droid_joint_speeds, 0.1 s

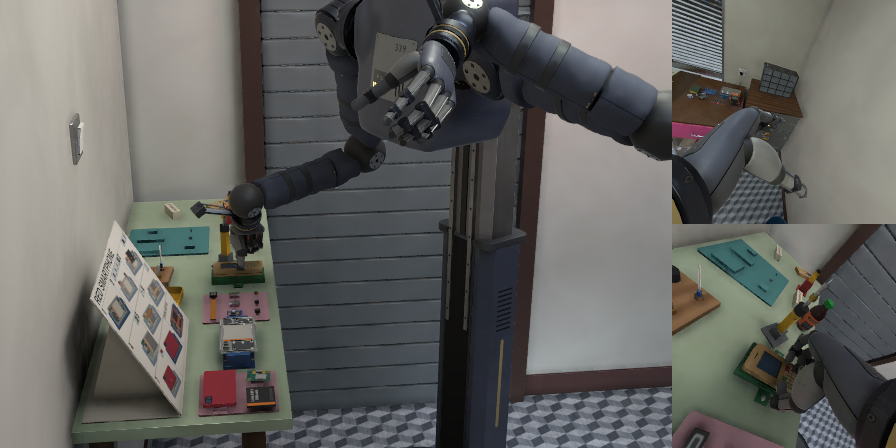R joints -23 15 2 106 -19 -101 118, 241 -408 35, 2 -3 -100, -45 -89 2, 18, tips 16 23 106, 17 70 106, 6 43 73, -10 40 65, -21 39 59. L joints -26 80 56 143 47 -91 130, 445 410 585, 81 -19 -56, -25 -97 -2, 96, tips 15 12 123, 21 -106 124, 4 -106 125, -13 -107 122, -28 -104 102. Torso joints 820. Base. Camera 1118 1365 872, -51 -79 -35, -84 54 0

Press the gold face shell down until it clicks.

[0.05, -0.02, -0.02, -0.17, -0.03, 0.08, 0.03, 0.84, 0.000, 0.000, 0.000, 0.000, 0.000, 0.000, 0.000, 0.000, 0.000, 0.000, 0.000, 0.000, 0.000, 0.000, 0.000, 0.00, 0.01, 0.00, 0.00, 0.00, 0.00, 0.01, 0.00, 0.000, 0.000, 0.000, 0.000, 0.000, 0.000, 0.000, 0.000, 0.000, 0.000, 0.000, 0.000, 0.000, 0.000, 0.000, 0.000, 0.000, 0.000, 0.00]
